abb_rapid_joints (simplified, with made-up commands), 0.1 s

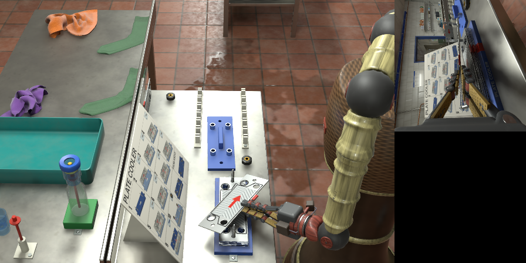R joints -69 67 20 86 -78 77 83, 446 353 932, 83 -51 -24, -21 12 -97, 4. Torso joints 419. Base. Camera 467 1456 2160, 9 -76 -65, -99 -10 -1
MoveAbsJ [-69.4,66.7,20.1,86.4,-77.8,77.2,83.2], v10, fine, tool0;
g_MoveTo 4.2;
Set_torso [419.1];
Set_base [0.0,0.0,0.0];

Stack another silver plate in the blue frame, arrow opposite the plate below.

MoveAbsJ [-69.2,66.5,20.3,86.7,-77.9,77.2,83.4], v20, fine, tool0;
g_MoveTo 0.1;
Set_base [-0.1,0.1,0.0];
